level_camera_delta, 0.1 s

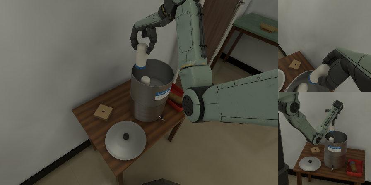R 42 356 588, -1 100 1, -83 -1 56, 40, tips 20 27 148, 31 86 150, 8 86 150, -14 51 67. Base. Camera 1434, 5 74 67, 100 -7 0

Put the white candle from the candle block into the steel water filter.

R553500516499490499485t503536488i498480495m500481494r500500500
